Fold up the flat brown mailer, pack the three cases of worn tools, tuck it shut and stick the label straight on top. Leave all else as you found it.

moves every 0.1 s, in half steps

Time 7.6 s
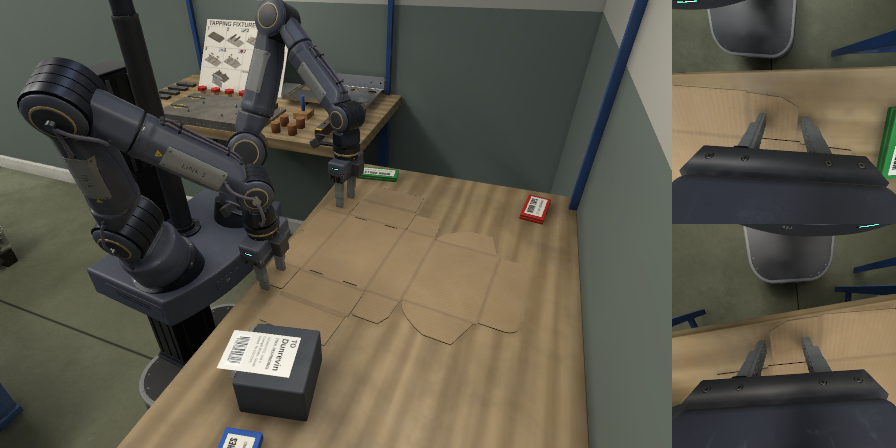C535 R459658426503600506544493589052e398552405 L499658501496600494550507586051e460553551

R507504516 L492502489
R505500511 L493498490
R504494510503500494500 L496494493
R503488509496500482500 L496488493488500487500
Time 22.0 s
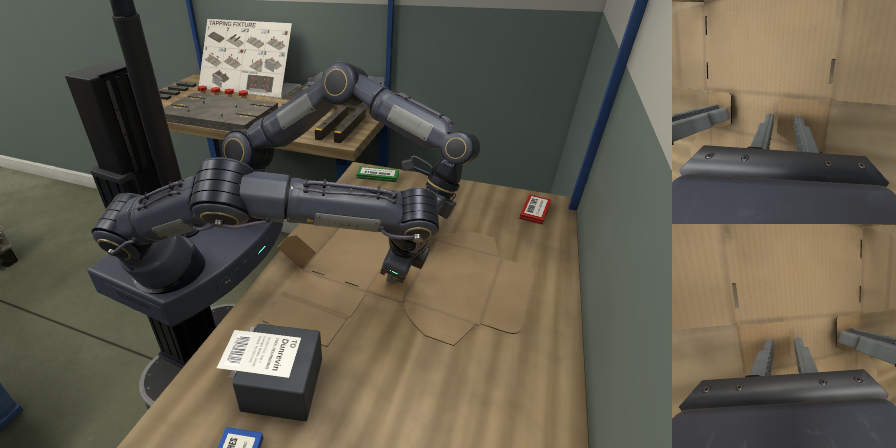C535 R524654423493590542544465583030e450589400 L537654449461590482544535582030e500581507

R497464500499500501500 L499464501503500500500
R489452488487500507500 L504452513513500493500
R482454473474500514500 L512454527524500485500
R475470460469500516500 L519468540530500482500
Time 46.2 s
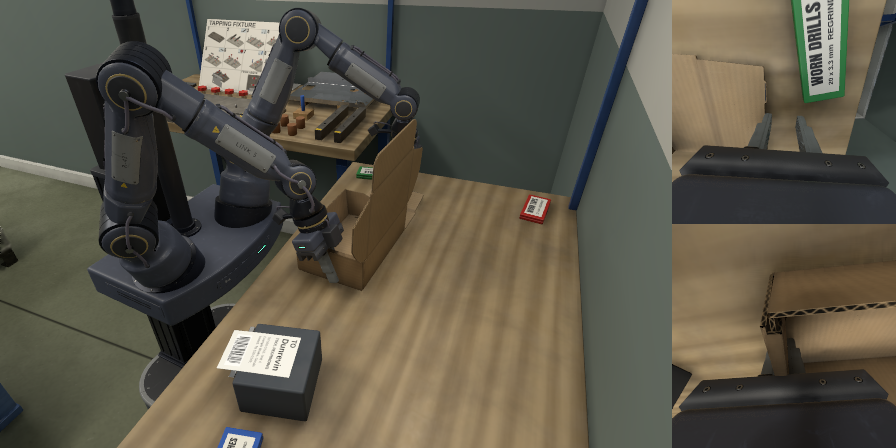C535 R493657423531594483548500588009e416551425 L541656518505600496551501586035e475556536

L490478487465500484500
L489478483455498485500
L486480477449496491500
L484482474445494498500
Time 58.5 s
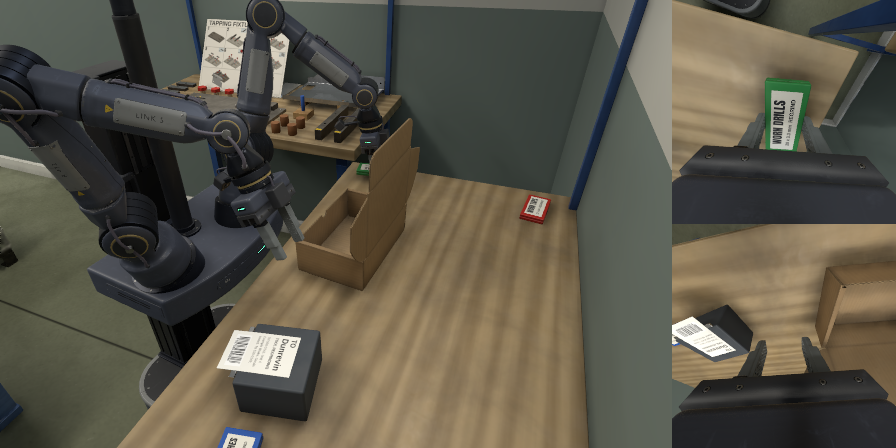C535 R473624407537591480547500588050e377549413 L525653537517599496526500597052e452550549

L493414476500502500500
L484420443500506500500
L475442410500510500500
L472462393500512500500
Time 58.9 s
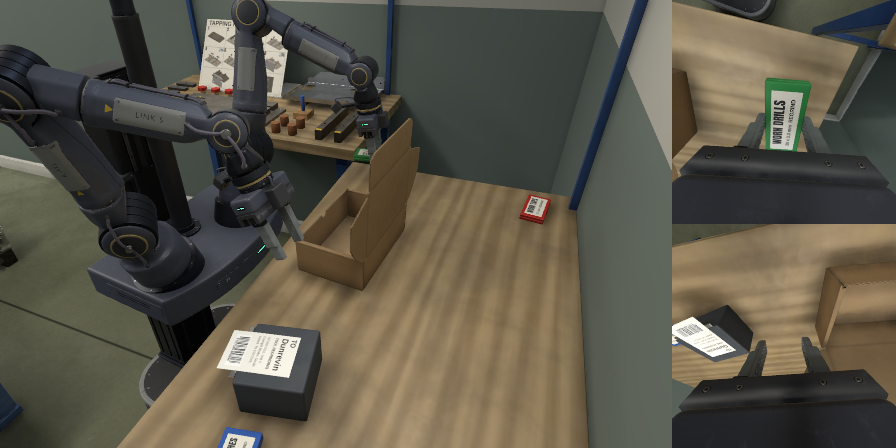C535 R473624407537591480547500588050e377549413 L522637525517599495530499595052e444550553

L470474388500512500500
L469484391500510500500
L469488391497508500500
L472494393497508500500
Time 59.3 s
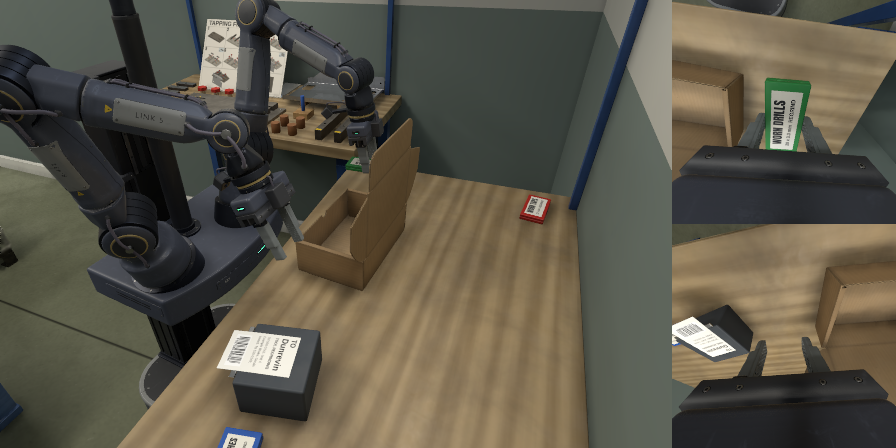C535 R473624407537591480547500588050e377549413 L516633500516599494537499593052e449550550

L471498395500508500500
L471500392500508500500
L472502396497506500500
L469502393497506500500
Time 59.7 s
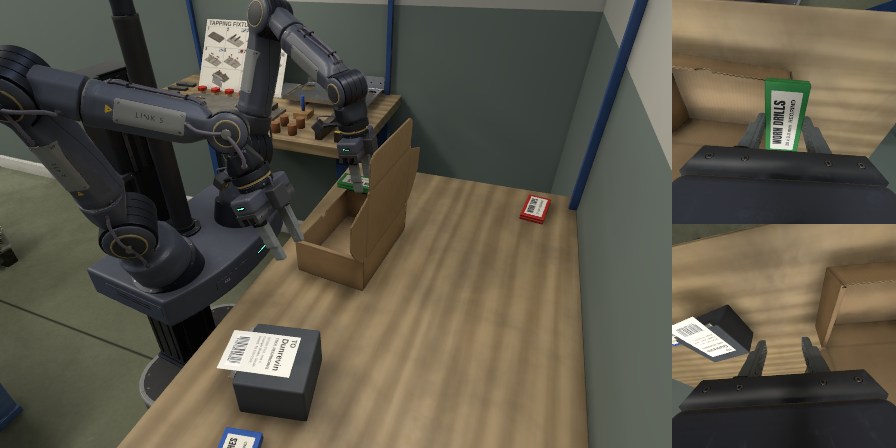C535 R473624407537591480547500588050e376549413 L511634479516599494542499591052e457549540

L472502396500506500500
L472502396500506500500
L473502403499506499500e518506430
L483500439e507504452
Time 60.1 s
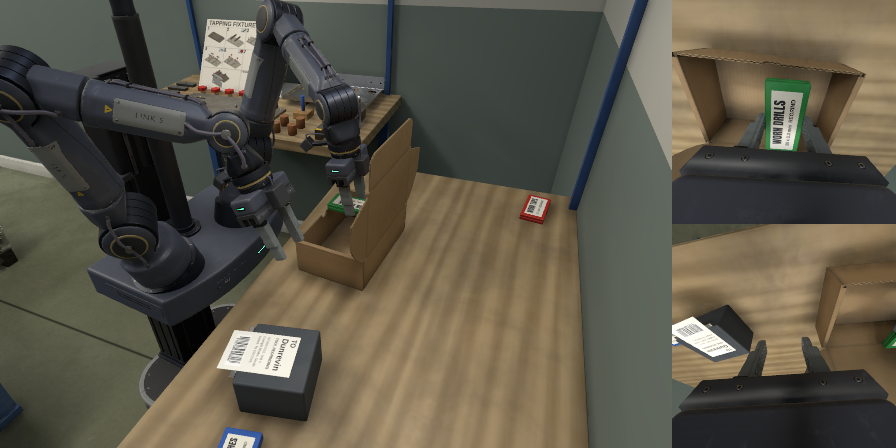C535 R473624407537591480547500588050e376549413 L505635454515599493546499589052e464550524

L493498481
hold
hold
hold
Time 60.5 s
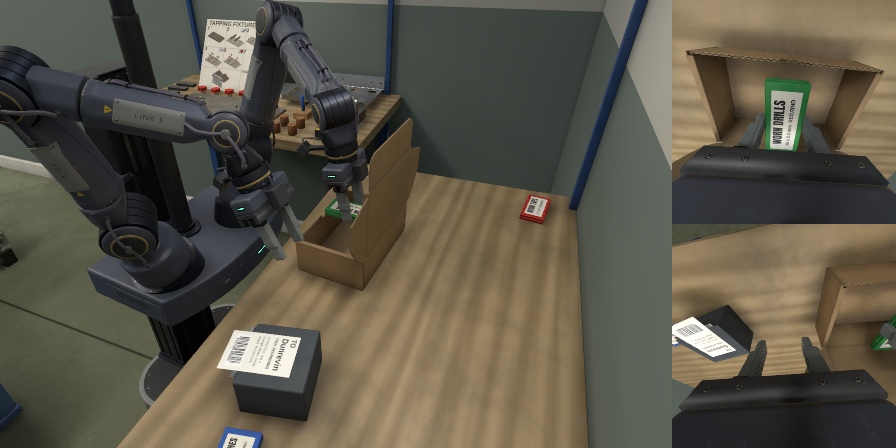C535 R473624407537591480547500588050e376549413 L504635451516598492547499589052e464550523

hold
L500498503
L500498506
hold
hold
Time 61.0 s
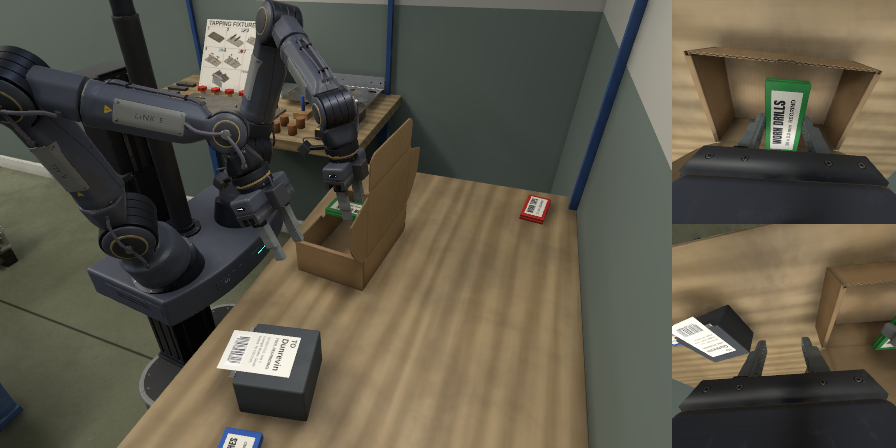C535 R473624407537591480547500588050e376549413 L504635452516598492547499589052e463550523

hold
L499526499500502500500
L500554497
L500566497
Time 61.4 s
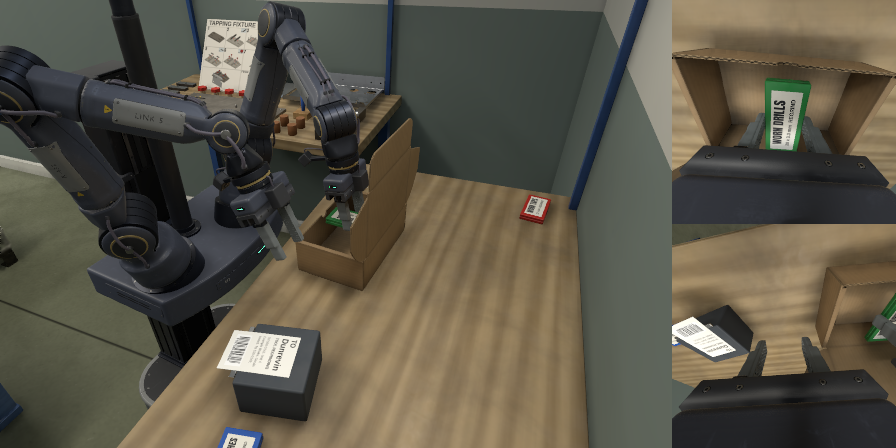C535 R473624407537591480547500588050e376549413 L504642451516598492547499588052e465551521

L500562497
L499558499
L500552500500502500500
L500538500
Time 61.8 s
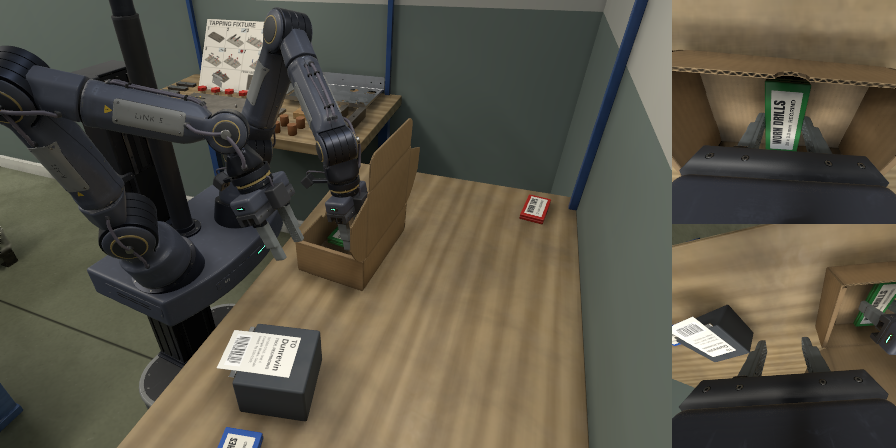C535 R473624407537591480547500588050e376549413 L505655450515599492548499588052e469553515

L497524500499500501516
L499510501
L499502501
hold
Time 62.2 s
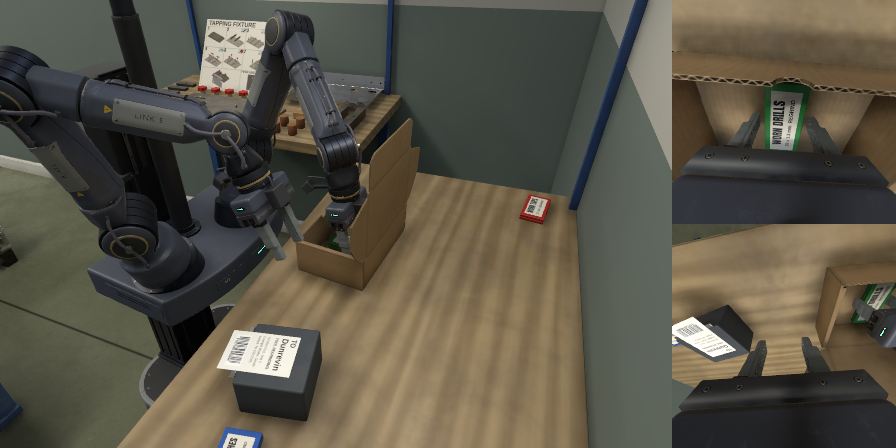C535 R473624407537591480547500588050e376549413 L504658450515599492548500588068e470554513

hold
hold
R488502453504522501506 L497464503
R479508403508544503512 L497426503501500499504
R472510385510552504500 L497398506
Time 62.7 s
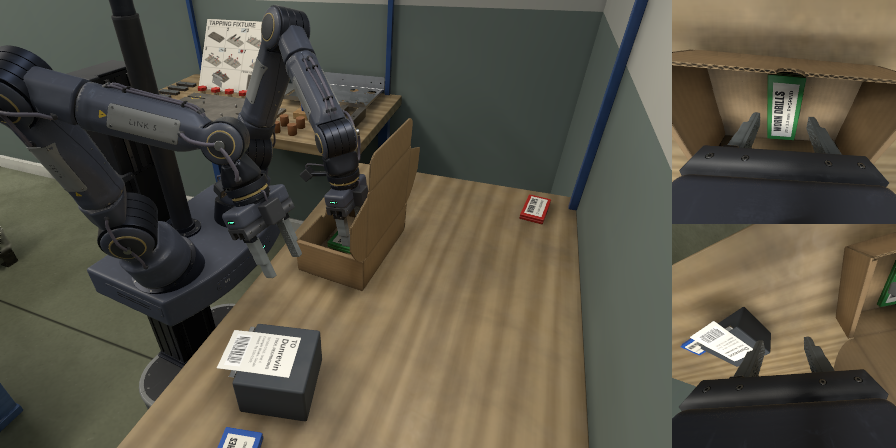C535 R470626394531592477564497577062e377549412 L504647451515599492548499588068e468552517

R472510385510552504512 L495392515500498500506
R472508385510552504500 L499414551499490499500
R474508389510550504506 L506450584500484497500
R474510389510552504500 L511474603500482497500
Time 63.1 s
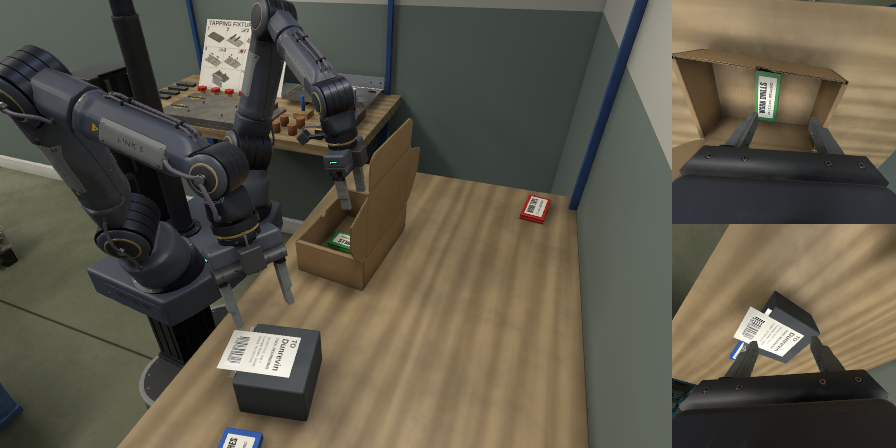C535 R465628368518595475589495546074e384548412 L505631464517598493540499592074e460549531

R474510392510550504506 L512488608500482497504
R475508391508550506500 L512494608500480497500
R472508391507550504507 L512494608500480497500
R474512389508552503500 L512494611500480497500
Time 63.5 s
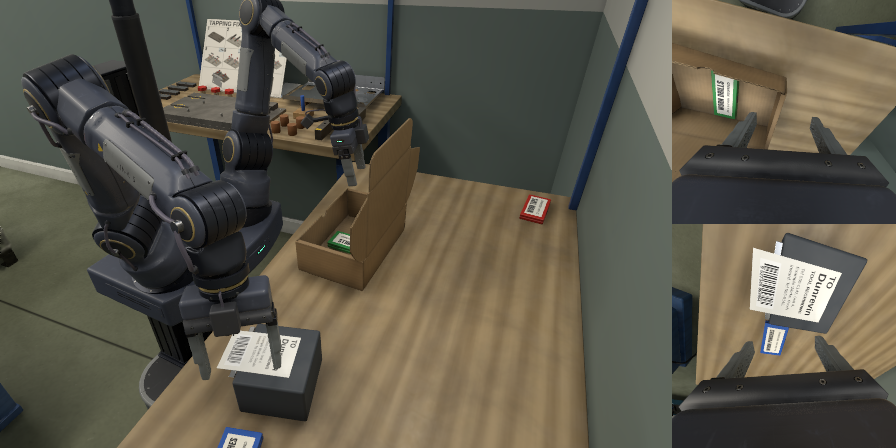C535 R459630344505597478600497508087e398551408 L508630487520598495526499596078e450549547

R475516396508548503500 L511492609500480497504
R480536419507538504500 L511492606501478499500
R485556445506526503500 L511494606501480499500
R492570472501514501500 L512494608500480497500
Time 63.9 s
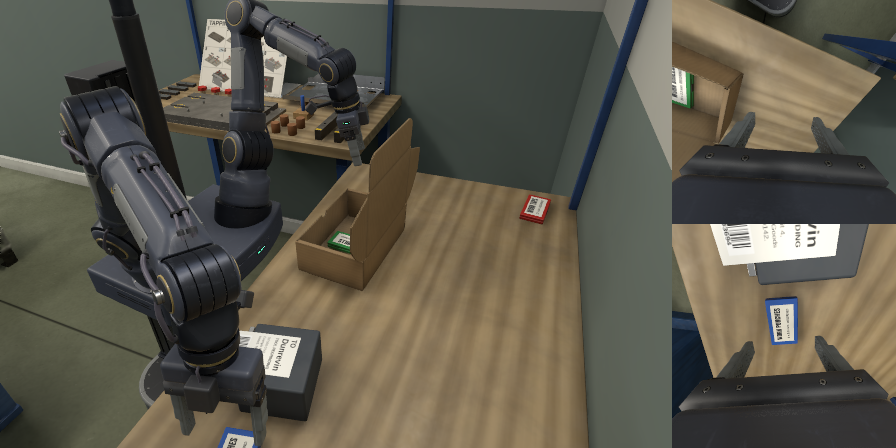C535 R456640327497599483598500482087e413559398 L510628511522597498511499599082e439552559

R497570491499504499503 L511492609500480497505
R499546501 L512492611500480497500
L511492606501480496500
L511492609501480496500
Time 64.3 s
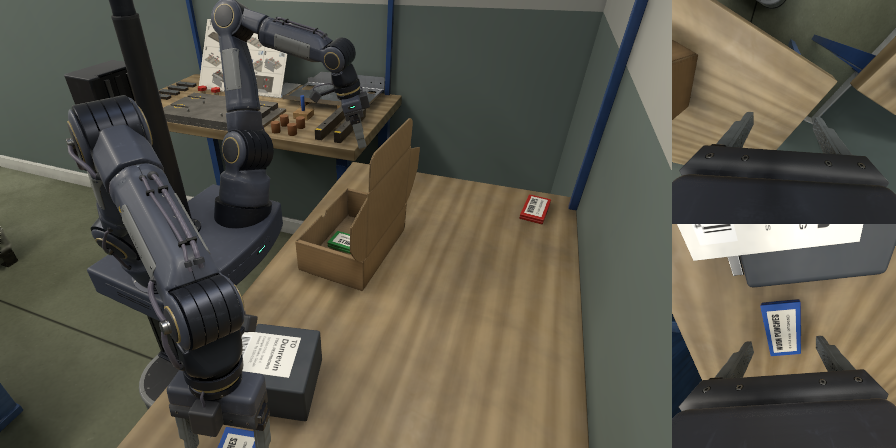C535 R456648327497598483598499481090e415561396 L512627535525597502496500600087e429555565

L512494602500482497500
L507496562500488497500
L501498521
L499498501
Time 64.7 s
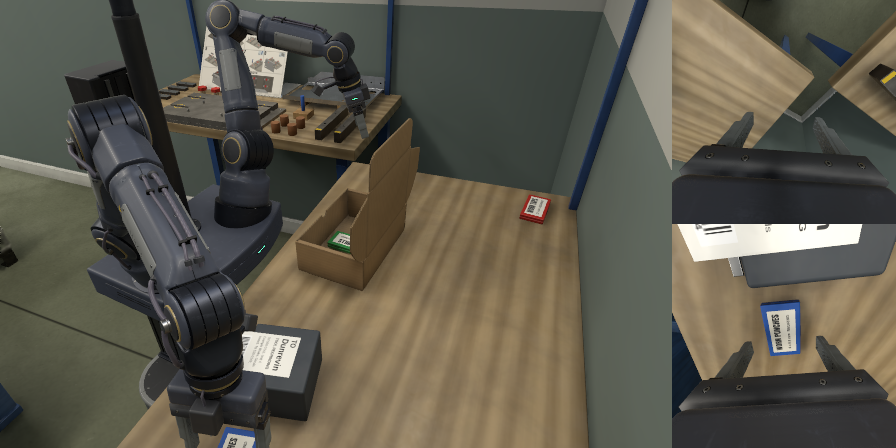C535 R456648327498598483598499481090e415561396 L514626546526597503489500599087e424555566

hold
hold
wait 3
L499500499
hold
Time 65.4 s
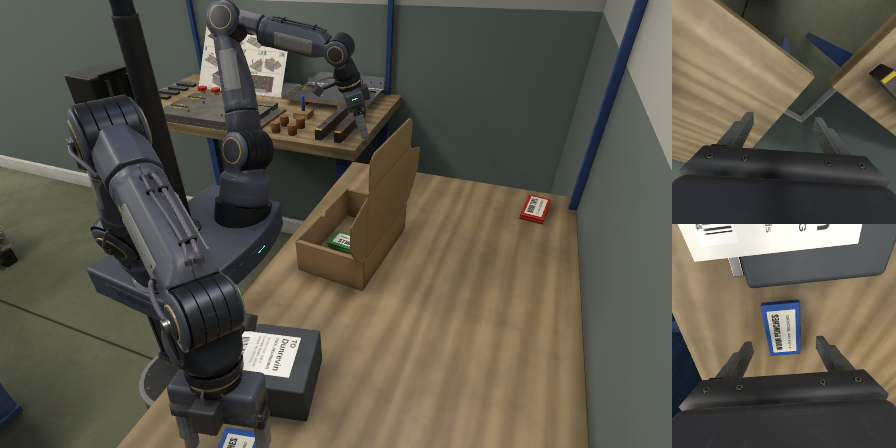C535 R456648327498598483598499481090e415561396 L514627546526596503489500599087e424555566

hold
hold
R497526500501502501497
R497550500501502501490
R499550499
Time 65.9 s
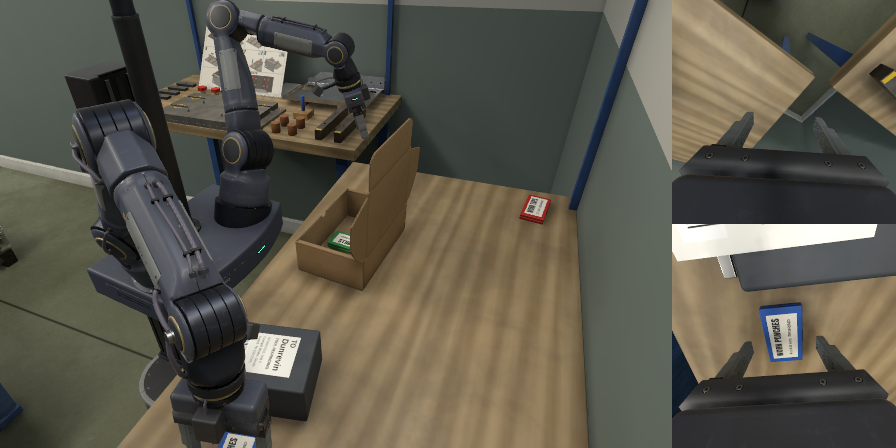C535 R456654327497599483598500481090e417563395 L514627546526596503489500599087e425555566

R497532500
R496514501
R499504501
hold
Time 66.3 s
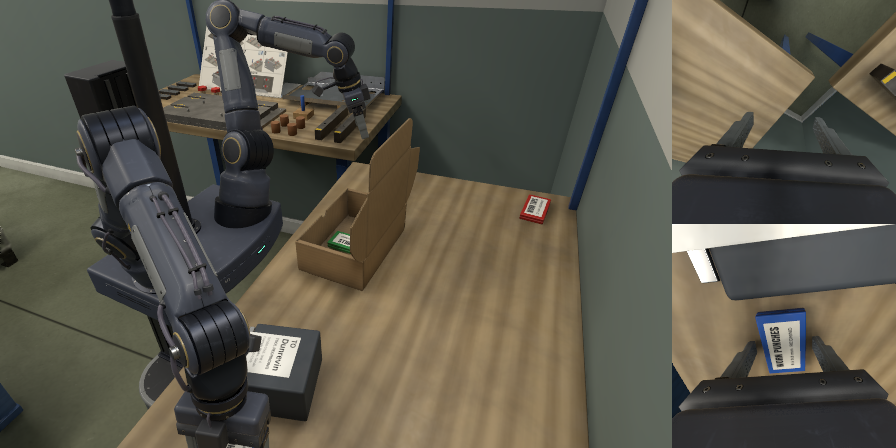C535 R456658327497599483598500481080e419564394 L514627546526596503489500599087e425555566

R499498501499500501469
hold
hold
hold
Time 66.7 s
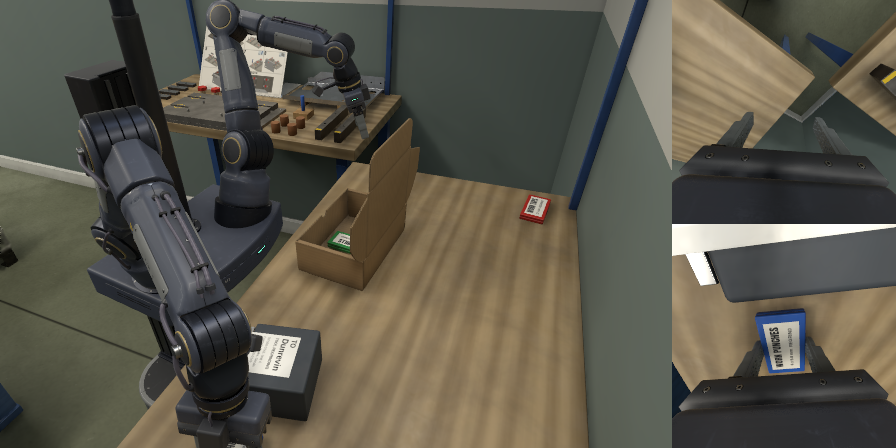C535 R456658327496598483598500481057e419564394 L514627546526596503489500599087e425555566

hold
hold
R499474501
R500448500
R500416500
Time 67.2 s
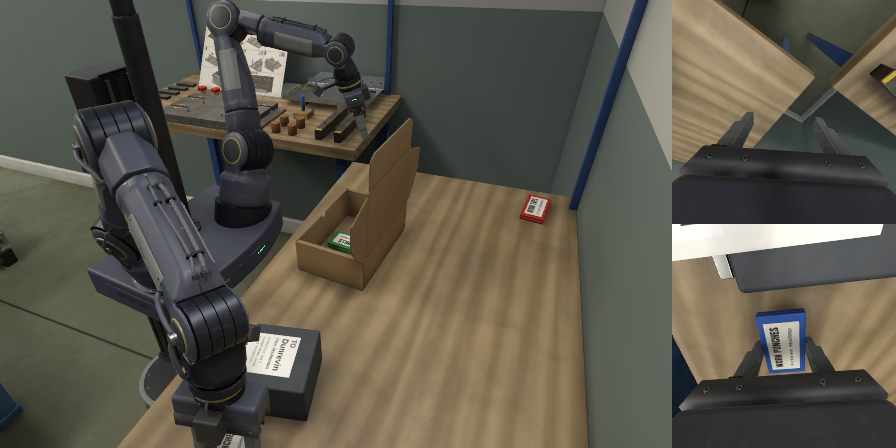C535 R456651327496598483598501481057e417563395 L514627546526596503489500599087e425555566

R501398510500498500500
R511402540500492500500
R521426571500486500500
R529458600500480500500
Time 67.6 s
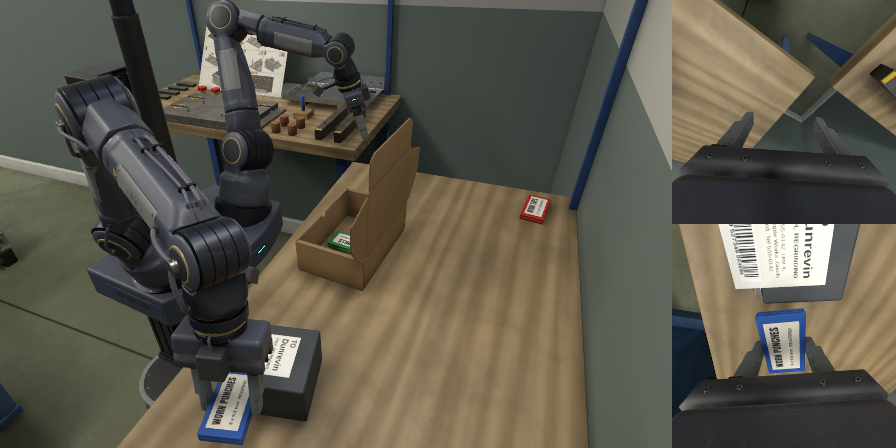C535 R459633338498598482599500488057e410556402 L514627546526596503489500599087e425555566

R535484617500476500500
R536498621500476500500
R536500624501476499500
R535500619503476500500
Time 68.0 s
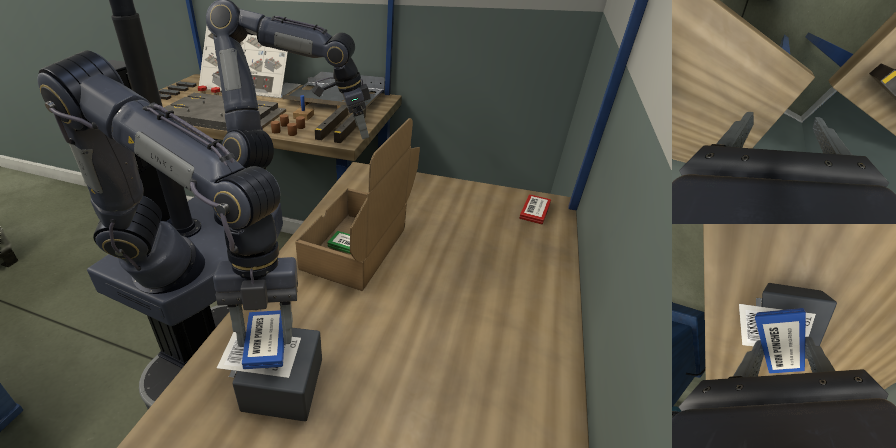C535 R467632364501598482600500507057e403550411 L514627546526597503489500599087e425555566

R536498621501476501500e490488532
R536498621500476500500
R535500622501474499500
R533500621501474499500 L497498500
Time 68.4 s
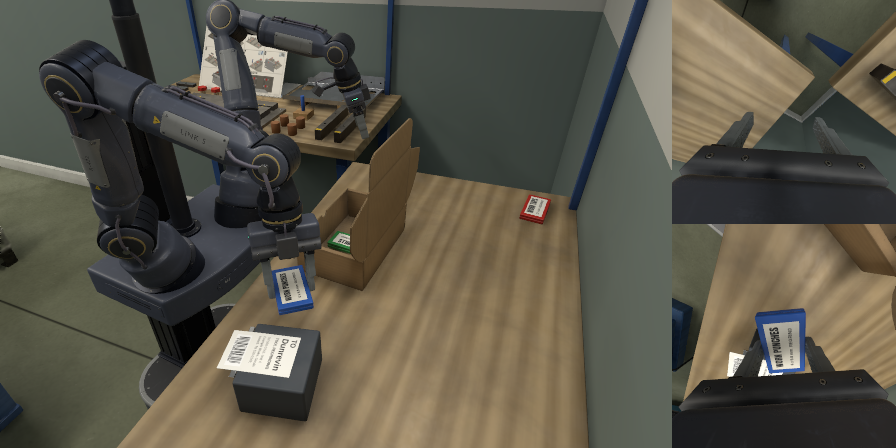C535 R475633391504598483597500526057e401548417 L514627546526596503489500599087e425555566

R537500620500474500500
R542500618500470500500
R544500618501466501500
R549502614503460500500
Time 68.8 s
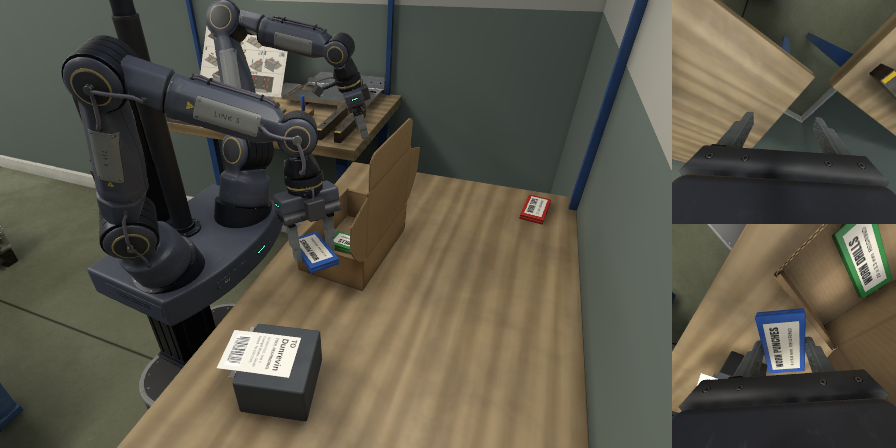C535 R485633417508598484588501548057e405548424 L514627546526596503489500599087e425555566

R553502610501456499500
R555502600501452499500
R559504602501448499500
R560504600500446500500
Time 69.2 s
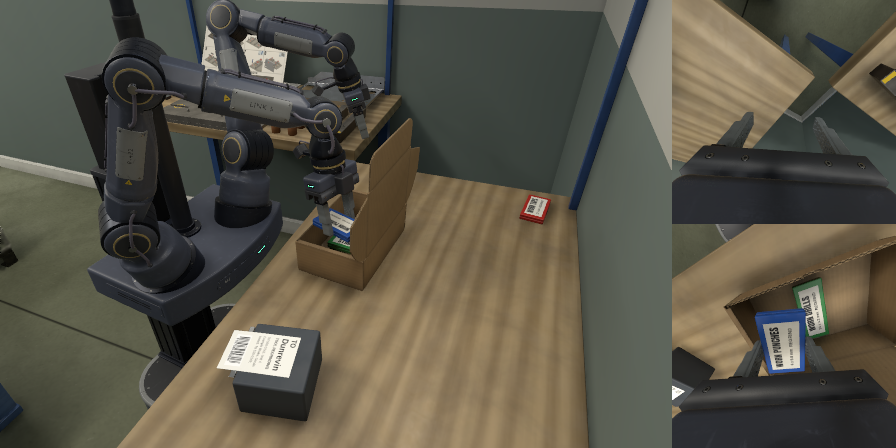C535 R497634440513599489564501577057e416550430 L514627546526596503489500599087e425555566

R556504593500450500500
R533502557501470499500
R510498519
R499496499501498499500
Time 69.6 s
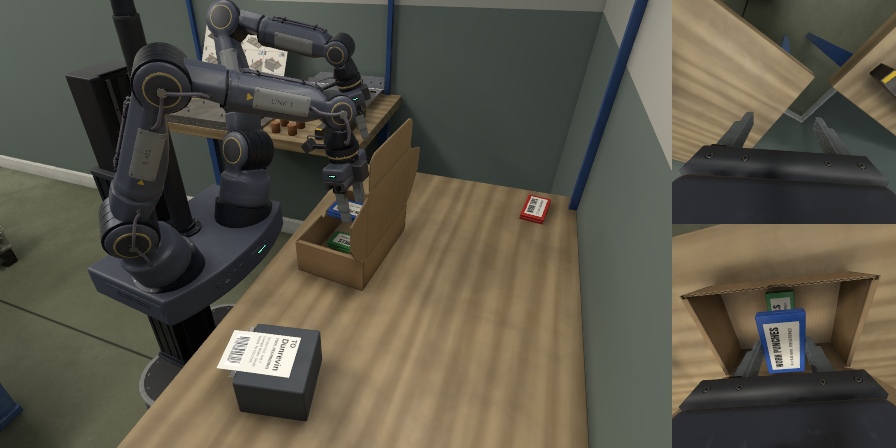C535 R504635451515599492548500588057e423554434 L514627546526596503489500599087e425555566

hold
hold
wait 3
R496496496
hold
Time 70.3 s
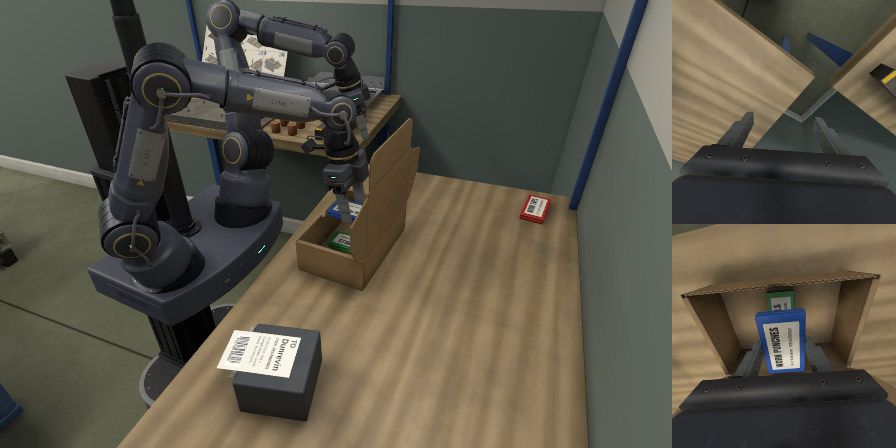C535 R504635451515599492548500588057e423554434 L514627546526597503489500599087e425555566

hold
hold
R499530499
R500562497
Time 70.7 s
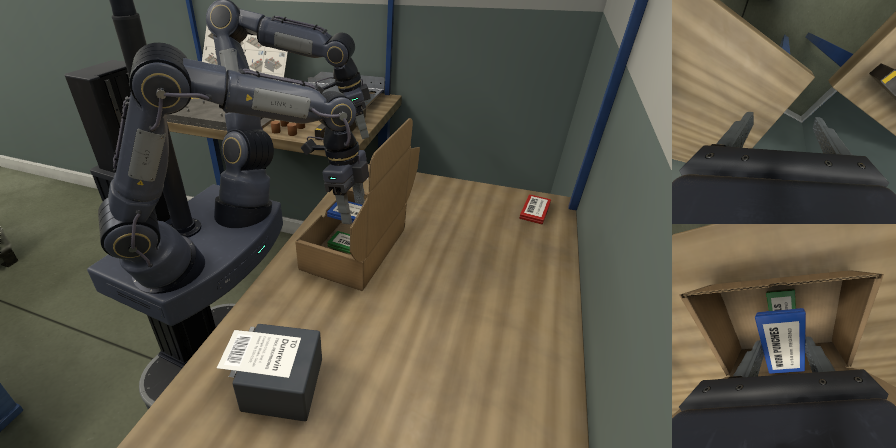C535 R504637450515599492548500588057e424554434 L514627546526596503489500599087e425555566

R501574496
R503566497
R500548497
R496530499500500500516
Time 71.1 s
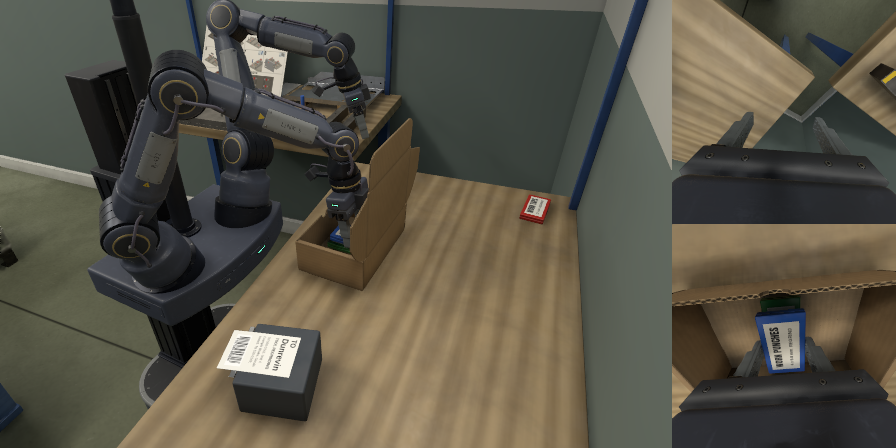C535 R505652450515599492548500588057e430557435 L514627546526597503489500599087e425555566

R496512499
R497502500
hold
hold
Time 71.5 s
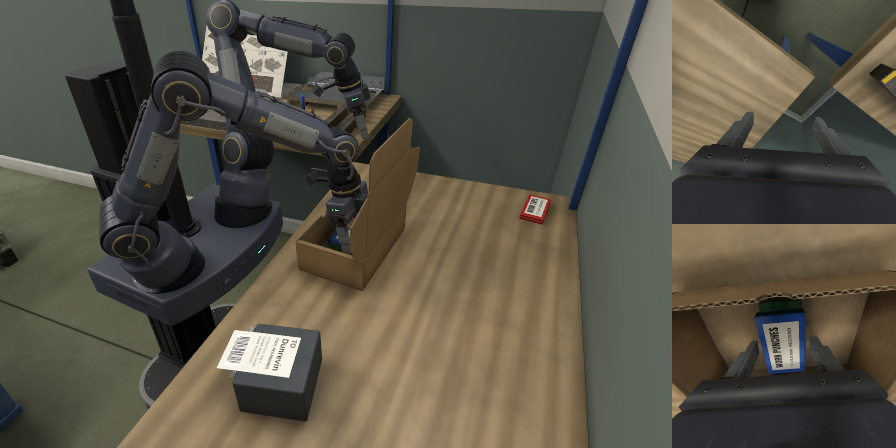C535 R505654450515599492548500588073e430557436 L514627546526596503489500599087e425555566

hold
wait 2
R497466500
R496432499499500499503
R487410496
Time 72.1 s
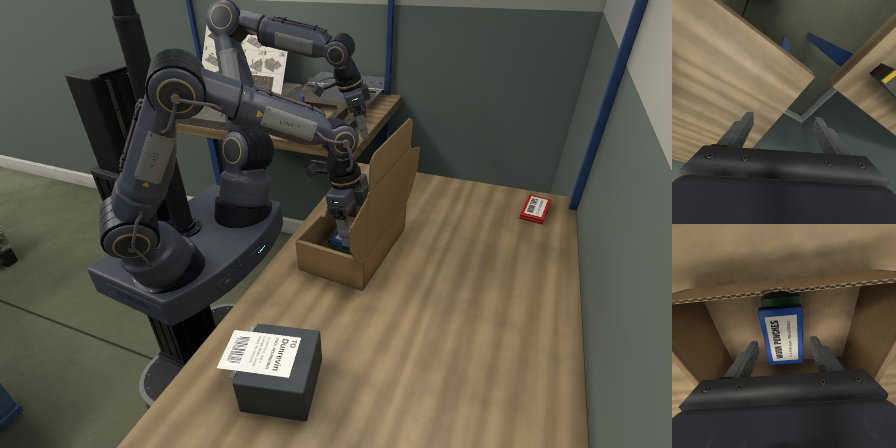C535 R504647450515599491548500588073e427556435 L514627546526597503489500599087e425555566

R479402487499500496497
R457420461496500493500
R436448434495500489487
R426472421493500487500
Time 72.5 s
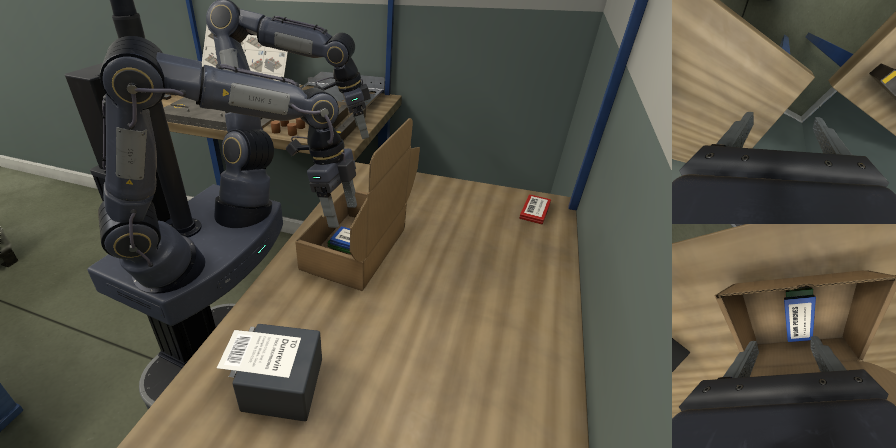C535 R496630441521597489548500588068e412549429 L514627546526597503489500599087e425555566

R427480418492500486488
R427482418492500486500
R425482417492500486493
R425482417490500487500
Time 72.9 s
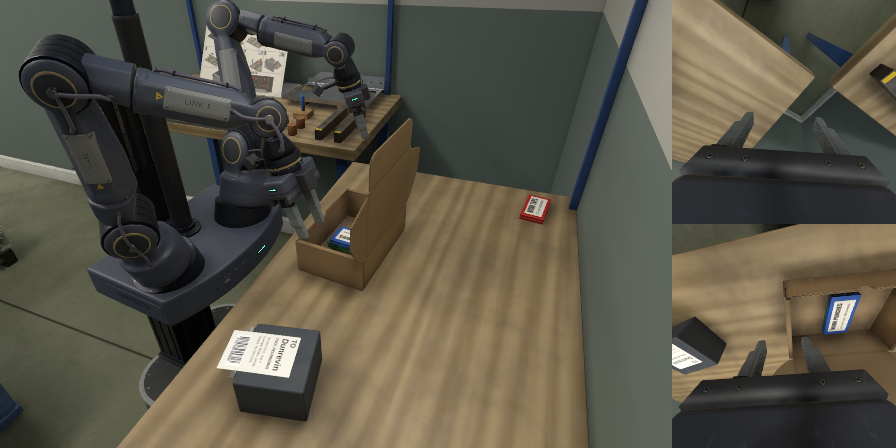C535 R480626423531594484548499588049e389547418 L514627546526597503489500599087e425555566

R428484422490500487500
R456490451
hold
R500500500
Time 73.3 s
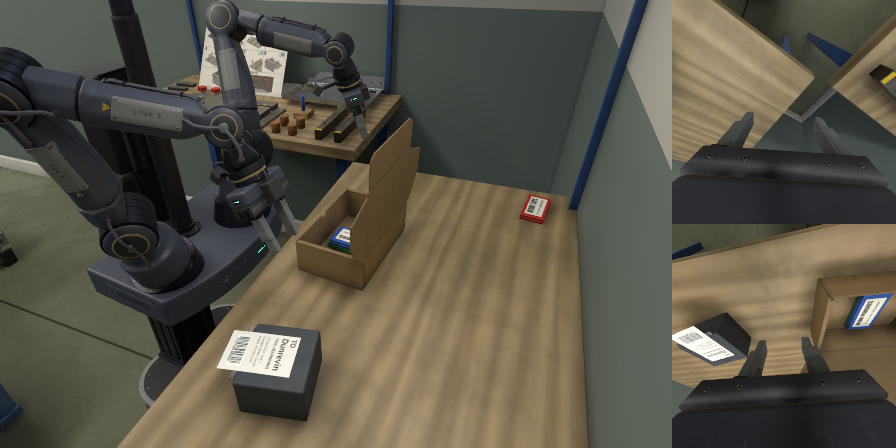C535 R470624412537591480547500588049e375549412 L514626546526596503489500599087e425555566

R500500503500500500500
hold
hold
R500492500e500492500 L500492500e503496506
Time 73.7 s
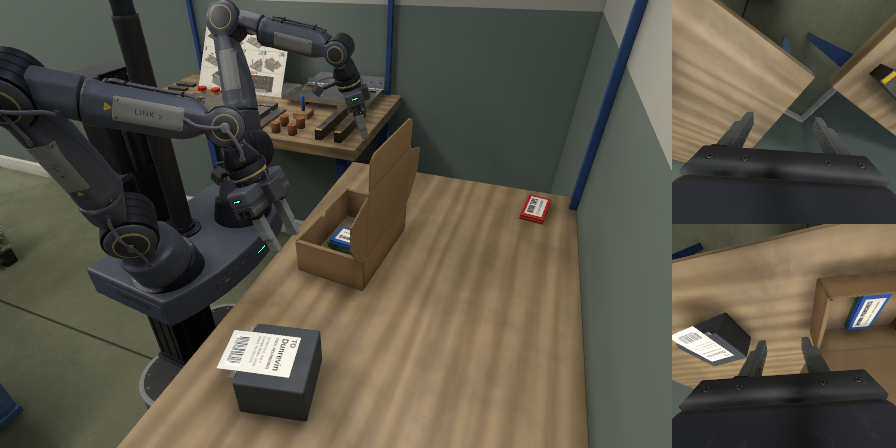C535 R470624413537591480547500588049e375549412 L514626546526596503489500599087e425555566

R500478500e500480500 L500478500e503482506
R499466499e500466500 L497466500e501466501
R497456500e499460501 L497456500e500460500
R497448500e497460500 L497446500e500460500
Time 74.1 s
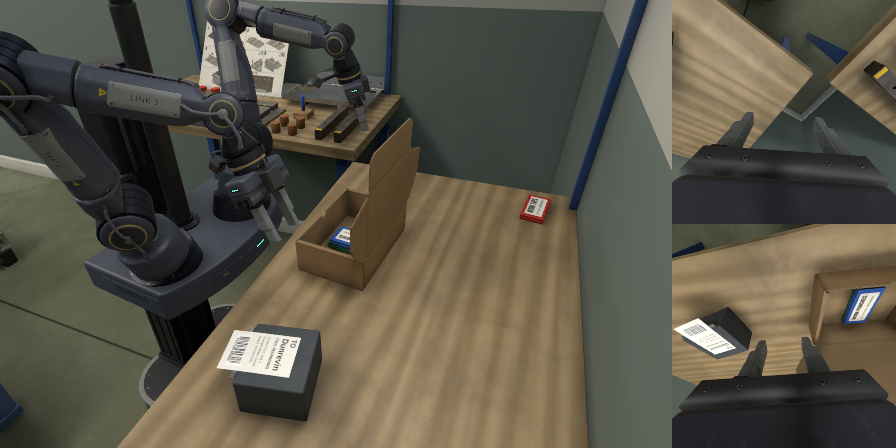C535 R471617412537591480547500588049e375543412 L514620546526596503489500599087e425549566

R500450500e497460500 L499450501e500460500
R499458499e500460500 L499458501e501460499
R500462500e500460500 L499462499e503460500
R499460499e500458500 L499460499e503458500
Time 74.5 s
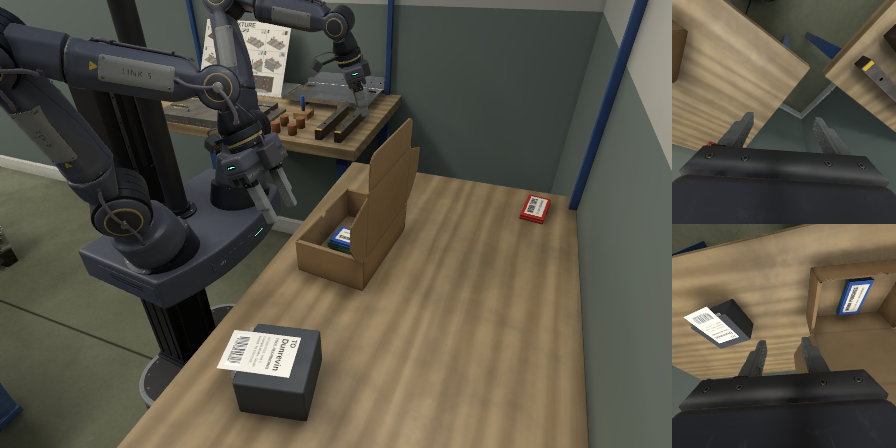C535 R471607413537591480547500588049e374534412 L514609546526596503489500599087e425541567

R497458500e500458500 L497458500e501458499
R497456500e499460499 L497456500e501458499
R499458499e500460500 L499458499e503460500
R499460499e500458500 L500458500e503458500
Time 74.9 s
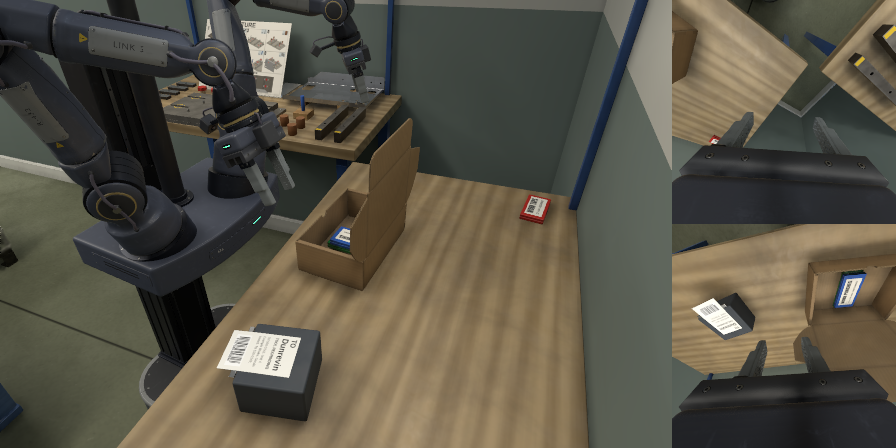C535 R471598412537591480548500588049e374525412 L514600546526596503489500599087e425531567

R499462501e501458501 L499460501e501458499
R499466499e501458501 L497466500e501458499
R499476501e504466501 L497478500e504466499
hold
